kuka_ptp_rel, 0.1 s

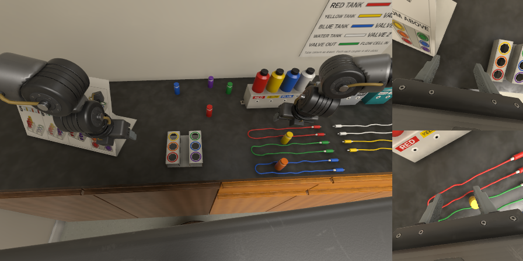R joints 101 57 -124 123 -62 -32 -11, 486 -398 107, 39 -13 -91, -30 -95 1, 62. L joints 104 30 -117 133 -68 -24 1, 458 202 146, 34 -6 -94, -15 -99 0, 70. Torso joints 913. Base. Head -7 56. Camera 121 -8 642, 55 -7 -83, -12 -99 0

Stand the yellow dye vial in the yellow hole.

R: PTP_REL {A1 -1.64, A2 1.71, A3 1.52, A4 0.87, A5 -1.48, A6 -0.85, A7 1.75}
L: PTP_REL {A1 -0.07, A2 0.05, A3 0.00, A4 -0.13, A5 0.06, A6 0.00, A7 -0.18}
